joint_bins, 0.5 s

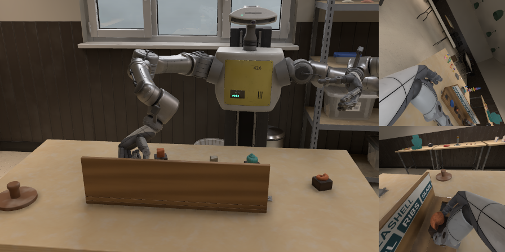R joints 93 50 -91 57 -113 70 -44, 864 -321 69, 59 18 -79, 4 -98 -20, 26, tips 14 20 134, 17 74 135, 7 49 68, -11 47 61. L joints 5 81 20 124 -97 43 -60, 537 289 258, 48 -88 -6, -79 -46 41, 104, tips 9 10 133, 25 -112 135, 6 -113 135, -11 -113 131. Torso joints 551. Base. Camera 1819 17 601, -92 -16 -36, -17 99 -1

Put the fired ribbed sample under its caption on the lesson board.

127 127 128 125 128 127 127 25 128 128 128 128 128 128 128 128 128 128 128 128 128 128 128 128 128 128 128 255 128 128 128 128 128 128 128 128 128 128 128 128 128 128 128 128
